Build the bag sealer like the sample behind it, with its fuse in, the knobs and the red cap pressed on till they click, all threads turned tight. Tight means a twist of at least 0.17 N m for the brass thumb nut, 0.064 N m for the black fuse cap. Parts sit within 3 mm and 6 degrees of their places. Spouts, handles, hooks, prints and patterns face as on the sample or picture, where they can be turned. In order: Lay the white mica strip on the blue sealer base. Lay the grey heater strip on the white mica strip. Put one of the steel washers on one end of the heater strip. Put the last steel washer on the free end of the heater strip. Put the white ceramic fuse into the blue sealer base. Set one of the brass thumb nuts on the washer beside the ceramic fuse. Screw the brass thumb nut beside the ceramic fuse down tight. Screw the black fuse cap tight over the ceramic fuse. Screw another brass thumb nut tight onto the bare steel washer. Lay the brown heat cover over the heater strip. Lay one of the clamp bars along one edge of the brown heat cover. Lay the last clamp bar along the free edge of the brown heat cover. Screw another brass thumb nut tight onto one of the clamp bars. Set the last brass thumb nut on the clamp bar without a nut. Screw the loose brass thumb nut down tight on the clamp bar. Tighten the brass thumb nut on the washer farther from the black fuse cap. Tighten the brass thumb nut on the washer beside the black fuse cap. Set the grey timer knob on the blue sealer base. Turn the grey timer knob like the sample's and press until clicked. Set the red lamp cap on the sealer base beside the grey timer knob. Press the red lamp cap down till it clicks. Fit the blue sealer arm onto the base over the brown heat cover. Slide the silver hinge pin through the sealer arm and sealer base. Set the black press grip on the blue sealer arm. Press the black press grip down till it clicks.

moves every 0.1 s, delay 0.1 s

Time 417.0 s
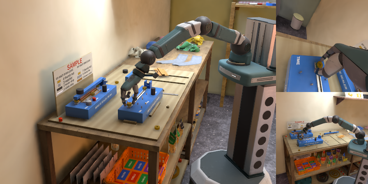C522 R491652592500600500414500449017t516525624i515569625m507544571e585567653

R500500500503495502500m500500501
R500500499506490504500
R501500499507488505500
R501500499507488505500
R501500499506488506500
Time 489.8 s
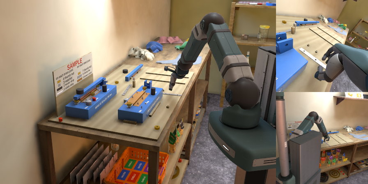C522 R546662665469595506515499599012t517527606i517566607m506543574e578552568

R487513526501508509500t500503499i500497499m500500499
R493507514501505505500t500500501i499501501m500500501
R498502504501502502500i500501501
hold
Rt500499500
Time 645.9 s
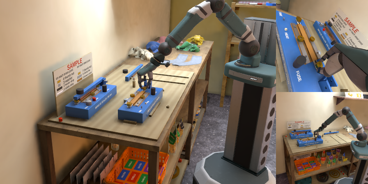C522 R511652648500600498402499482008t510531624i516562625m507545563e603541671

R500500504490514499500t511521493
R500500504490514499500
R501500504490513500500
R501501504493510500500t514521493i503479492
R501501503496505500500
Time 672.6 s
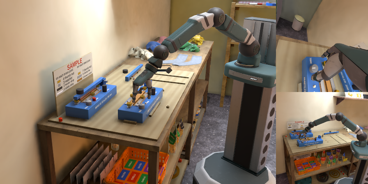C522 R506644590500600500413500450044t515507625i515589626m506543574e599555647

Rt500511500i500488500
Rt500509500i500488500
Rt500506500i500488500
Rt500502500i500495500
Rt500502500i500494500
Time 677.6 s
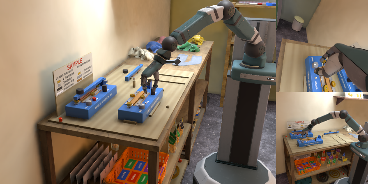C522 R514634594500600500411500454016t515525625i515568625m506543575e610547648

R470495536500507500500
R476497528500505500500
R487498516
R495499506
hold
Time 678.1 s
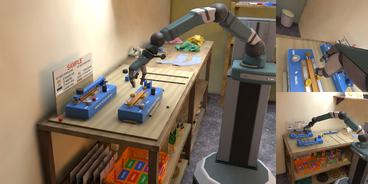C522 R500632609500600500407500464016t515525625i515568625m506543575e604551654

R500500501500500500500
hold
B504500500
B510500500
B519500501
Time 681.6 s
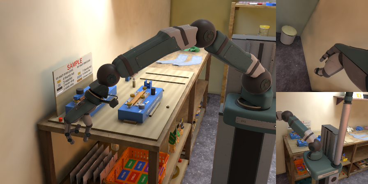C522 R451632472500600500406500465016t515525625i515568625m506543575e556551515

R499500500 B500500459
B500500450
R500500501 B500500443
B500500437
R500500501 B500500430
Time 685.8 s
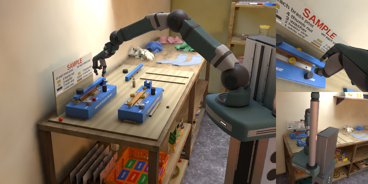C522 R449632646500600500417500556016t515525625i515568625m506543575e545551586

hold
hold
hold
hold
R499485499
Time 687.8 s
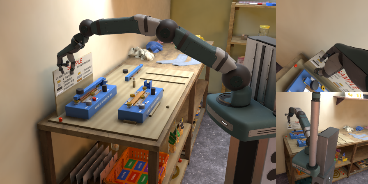C522 R415613592501600500403500524016t515525625i515568625m506543575e531559567

R485541476500497501500
R491549485500498501500
R496553493
R498554498500500500500
R500554500
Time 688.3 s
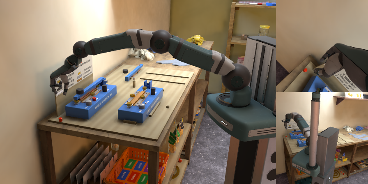C522 R410637583500600500402500520016t515525625i515568625m506543575e525569563

R500552500
R500543500
R500534500
R500518500
R500506500
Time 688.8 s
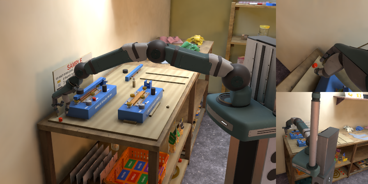C522 R410661583500600500402500520016t515525625i515568625m506543575e521580564

hold
hold
R495506501
R490513502
R492517501
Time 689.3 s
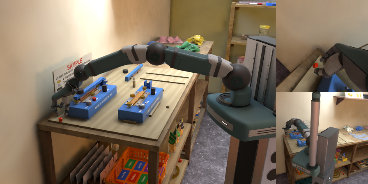C522 R408662583500600500402500520016t515525625i515568625m506543575e521582564

R497515500
R500511500
R500508500
hold
R500501500
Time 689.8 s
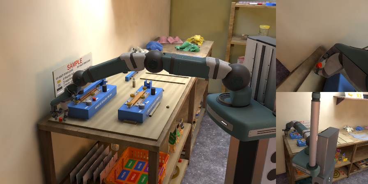C522 R407669583500600500402500520016t515525625i515568625m506543575e519591564

Rt500506500i500496500
hold
Rt500506500i500496500
Rt500505500i500496500
Rt499505500i500496500
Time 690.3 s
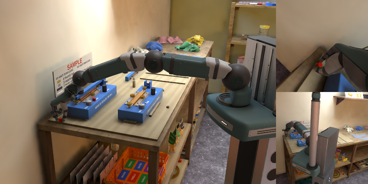C522 R407669583500600500402500520008t516531625i516564625m506543575e519591564

Rt499505500i500495500
Rt500502499i500498499
Rt501506498i501494498m500500498
Rt502510496i502490496m500500497
Rm500500497
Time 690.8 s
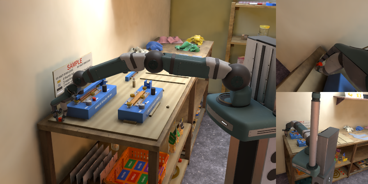C522 R407669583500600500402500520004t515533625i516562625m506544574e519591564

Rt501511497m500500497
Ri501491498m500500497
Rm500500497
Rm500500497
hold
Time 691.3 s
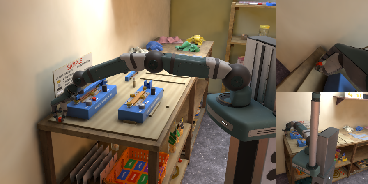C522 R407669583500600500402500520004t516534624i516562625m507544569e519591564

Rm500500497
hold
Rt501510497m500500497
R500496500
R500490500
R500478500m500501498
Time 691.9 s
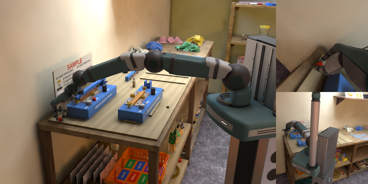C522 R407668583500600500402500520004t516534624i516562625m507544564e519591564

R500466500
R500455500
R501449500
R500445500
R500445500
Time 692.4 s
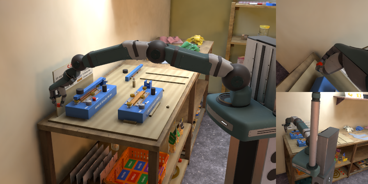C522 R407647583500600500402500520004t516534624i516562625m507545562e521580564

R501446500
R502446501
R507447504
R513451509500502500500
R526463516500504500500
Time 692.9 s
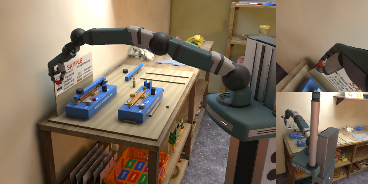C522 R409618584500600500402500520004t516534624i516562625m507545562e524571563

R537477523500505500500
R544492528500505499500
R545503529500506499500
R546509530500507500500
R546510530500507500500
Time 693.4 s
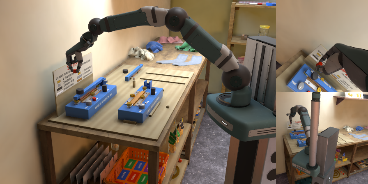C522 R429611597500600500405500530004t516534624i516562625m507545562e540547566

R546510530500507499500
R545511530500507499500
R545511530500507499500
R546510530500508499500
R546510530500508499500
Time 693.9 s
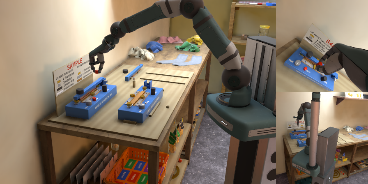C522 R453617612499600500409499542004t516534624i516562625m507545562e555534568

R546510531500509499500
R546510531500509499500
R546510531500509500500
R546510531500509500500
R546510531500509499500
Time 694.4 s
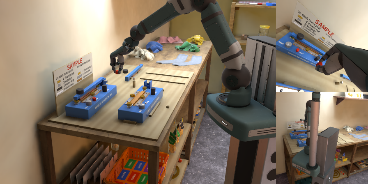C522 R477622627499600500418500557004t516534624i516562625m507545562e566528570

R546510531500510499500
R546510531500510500500
R547510531500511500500
R547510530500511499500
R547510531500511499500
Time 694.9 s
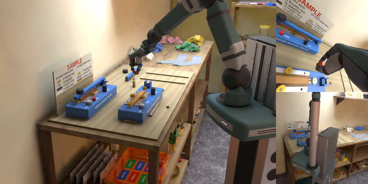C522 R501628643499600500430500571004t516534624i516562625m507545562e575525573

R547510531500511500500
R547510531501511500500
R547510531500511499500
R548510531500511499500
R548510530500511500500
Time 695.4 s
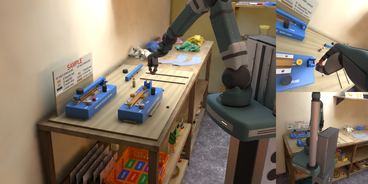C522 R524633658500600499445500584004t516534624i516562625m507545562e581525578

R547510530501511500500
R546510529500511500500
R540509526500509499500
R533506521500507500500
R520503512501504500500
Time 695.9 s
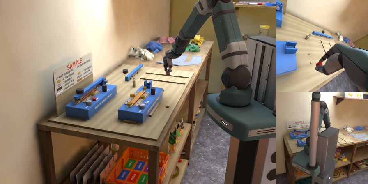C522 R546638672500600500462500593004t516534624i516562625m507545562e586527585

hold
hold
R501500500
B499500500
B491500500
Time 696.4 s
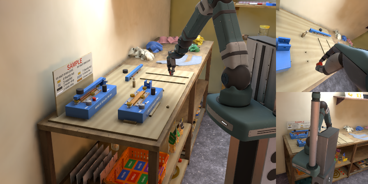C522 R550638674500600500464500593004t516534624i516562625m507545562e587528586

B479500500
B471500500
B475500500
B488500501
B498500507
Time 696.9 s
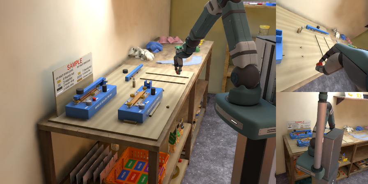C522 R561638677500600500464500593004t516534624i516562625m507545562e597528589

B502500516
B501500528
R501500500t500509497i502489496 B500500538
B500500547
B500500555
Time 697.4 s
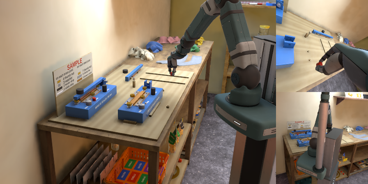C522 R549639670500600500456500590004t516533624i516561625m507545562e594528587

Rt501511497i501491497 B500500563
B500500569
R499500500 B500500574
R499500499 B500500579
B500500581
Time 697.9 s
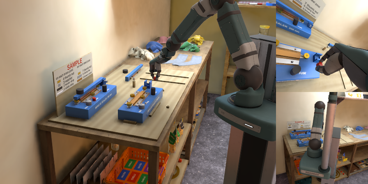C522 R522639648500600500435500576005t515533624i516561625m507545562e588528579

B500500582
B500500582
B500500581
B500500578
B500500573
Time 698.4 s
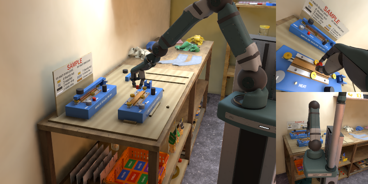C522 R499639613500600500416500554005t515533624i516561625m507545562e582528566

B500500568
B500500561
B500500553
B500500544
R500500501 B500500534
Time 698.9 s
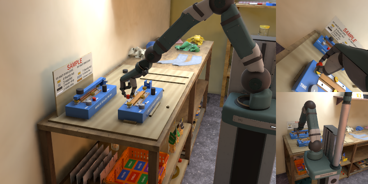C522 R489639582500600500406500533005t515533624i516561625m507545562e580528555

B500500524
B500500514
R500499500
hold
hold
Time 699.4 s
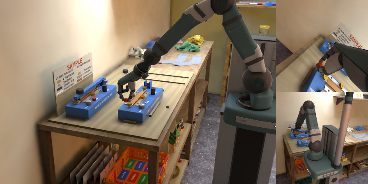C522 R488638574500600500404500527005t515533624i516561625m507545562e581528551

R500500500
hold
hold
R507503509500502500500
R515506518500505500500
R523508527500507500500
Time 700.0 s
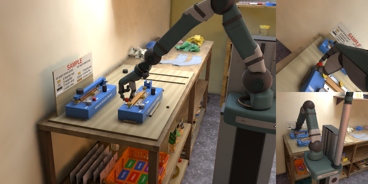C522 R490639576500600500404500529005t515533624i516561625m507545562e581528552

R527510533500508500500
R530512536500509500500
R530512537500510500500
R529512536500510500500
R527514533500509499500
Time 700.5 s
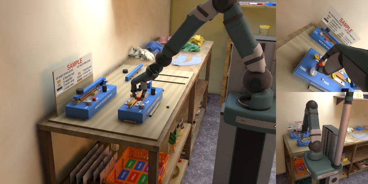C522 R504645593499600500410499544005t515533624i516561625m507545562e584527557

R521516526500507499500
R514515519500505500500
R507509510
R503503504
hold
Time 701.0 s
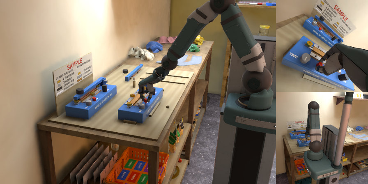C522 R511651603500600500415500553005t515533624i516561625m507545562e584529563

hold
R500503500
R500505500
R500506500
R500505500
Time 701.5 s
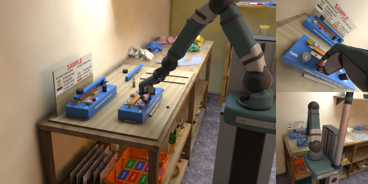C522 R512653603500600500415500553005t515533624i516561625m507545562e583529563

R500503500t502511497i501492498
hold
hold
hold
Rt501507498i501493498
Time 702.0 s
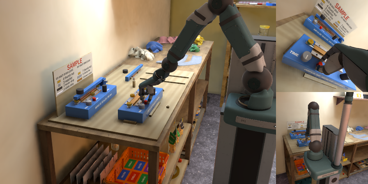C522 R512654603500600500415500553004t516534624i515562625m507545562e582530564

Rt500502499i500497499
Rt500499500i500501500
Rt500497500i500503500
Rt500496500i500504500
hold
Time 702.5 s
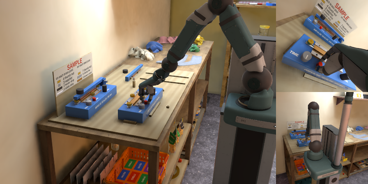C522 R512654603500600500415500553008t516531624i515564625m507545562e582530564

Rt500497500i500501500m500499503
Rm500499506
Rt499498500
R500497500t499499500m500500504
R500493500
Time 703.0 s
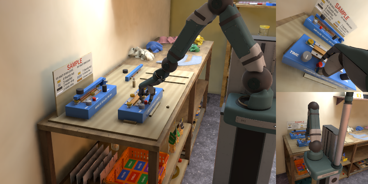C522 R512654603500600500415500553012t516528624i515566625m507544568e582530564

R500489501m500500502
R500488501m500500502
R500493501500500499500m500500502
Rm499500502
Rm499500502
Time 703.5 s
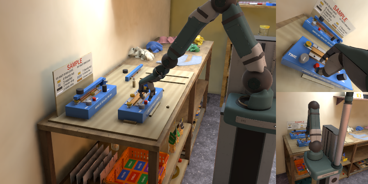C522 R512649603500600500415500553012t515527624i515566625m507543571e585528562

Rt500505500i500496500m500500503
hold
Rt500505500i500495500
Rt500504500i500495500
Rt500504500i501495500
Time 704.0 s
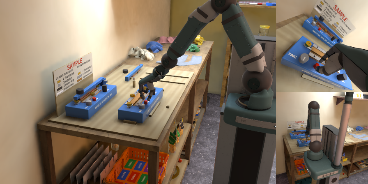C522 R512650603501600500415501553005t515533624i515561625m507543574e585528562

Rt500504500i501495500
Rt500504500i501495500
Rt499504500i500495500
Rt499504500i500495500
Rt500505500i500496500
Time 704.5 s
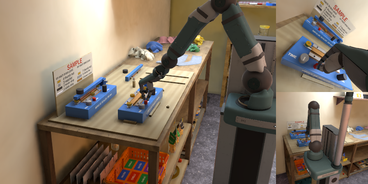C522 R512650603501600500415500553000t515539624i516554626m507543574e585528562

Rt500502499
Rt501506498i501493498m500500499
Rm500500497
Rt501505499i501494498
Rm500500497
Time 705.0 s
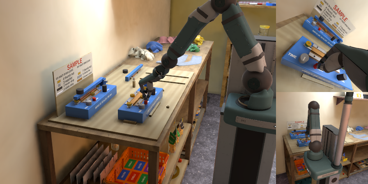C522 R512650603500600500415500553000t515540624i517551626m507544572e585528562

Rm500500497
R500501500t500504499i500501500m500500499
R499503500t500504499m500500502
R499505500t500503499m500500503
R500506500i500502500m500500503
R501506499t500504499i500501500
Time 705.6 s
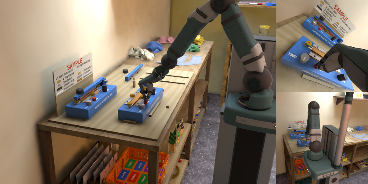C522 R511651603500600500415500553000t515539625i517550625m507543571e584528563

R501509499500500500500t501507498i501498499
R501511499t501509498i501495499
R501512499i501496499
R501515499t501510497i500495498m500500499
R501518499t503526490i504479490m500500497
